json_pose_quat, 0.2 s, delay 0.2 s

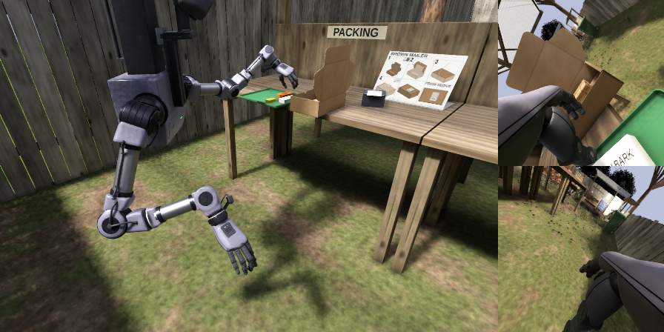R 360 -409 649, 7 1 -100, 74 -67 5, 96, tips 15 -12 123, 26 105 124, 5 106 125, -16 106 122, -40 102 103. L 587 638 957, 38 16 -91, -68 72 -15, 58, tips 15 -10 124, 24 -83 125, 5 -83 125, -11 -40 66, -27 -37 59. Base. Camera 447 -1046 1332, -6 88 -48, 100 6 -3
{"right": {"position": [0.360, -0.409, 0.649], "rotation": [0.012, 0.914, 0.403, 0.034], "gripper": 0.096, "thumb": [0.015, -0.012, 0.123], "index": [0.026, 0.105, 0.124], "middle": [0.005, 0.106, 0.125], "ring": [-0.016, 0.106, 0.122], "little": [-0.040, 0.102, 0.103]}, "left": {"position": [0.587, 0.638, 0.957], "rotation": [0.211, -0.376, 0.902, 0.003], "gripper": 0.058, "thumb": [0.015, -0.010, 0.124], "index": [0.024, -0.083, 0.125], "middle": [0.005, -0.083, 0.125], "ring": [-0.011, -0.040, 0.066], "little": [-0.027, -0.037, 0.059]}, "base": [0.000, 0.000, 0.000]}

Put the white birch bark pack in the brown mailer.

{"right": {"position": [0.360, -0.410, 0.649], "rotation": [0.013, 0.914, 0.403, 0.034]}, "left": {"position": [0.554, 0.666, 0.935], "rotation": [0.226, -0.346, 0.910, 0.037], "index": [0.023, -0.083, 0.125]}}
